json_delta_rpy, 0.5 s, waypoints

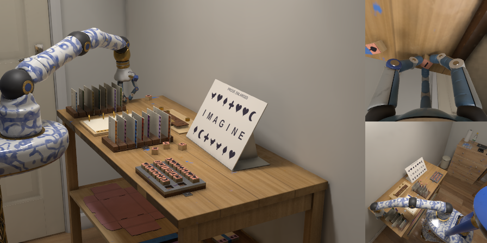R 612 382 23, 8 6 -99, -95 30 -6, 19, tips 0 -16 145, 16 7 146, -17 8 145. Base. Camera -286 -1830 679, 45 84 -31, 88 -47 0

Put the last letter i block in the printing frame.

{"arm": {"position": {"x": 1.2, "y": -6.3, "z": 15.0}, "rotation": {"roll": -0.2, "pitch": 0.1, "yaw": -0.2}, "grip": 0.03, "thumb": {"thumb_x": 0.0, "thumb_y": 3.0, "thumb_z": -1.7}, "index": {"index_x": -9.8, "index_y": -3.0, "index_z": -4.8}, "middle": {"middle_x": 9.9, "middle_y": -2.6, "middle_z": -4.0}}}
